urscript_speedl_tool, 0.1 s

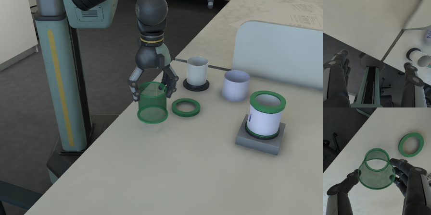R -25 500 805, 0 100 -1, 89 1 45, 74, tips 0 -48 145, 23 38 146, 0 44 146, -23 38 146. L 176 387 1299, 0 100 0, 0 0 -100, 126, tips 0 76 145, 23 -74 147, 0 -74 147, -23 -74 147. Camera 622, 0 57 82, 100 0 0

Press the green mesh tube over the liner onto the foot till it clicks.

speedl(in_tool([0.103, 0.189, -0.090, 0.00, 0.00, 0.00]), a=5) # right
rq_move(135) # right
set_thumb([0.000, 0.000, 0.000]) # right
set_index([0.000, 0.000, 0.000]) # right
set_middle([0.000, 0.000, 0.000]) # right
set_ring([0.000, 0.000, 0.000]) # right
speedl(in_tool([0.006, 0.004, 0.003, 0.00, 0.00, 0.00]), a=5) # left
rq_move(0) # left
set_thumb([0.000, 0.000, 0.000]) # left
set_index([0.000, 0.000, 0.000]) # left
set_middle([0.000, 0.000, 0.000]) # left
set_ring([0.000, 0.000, 0.000]) # left
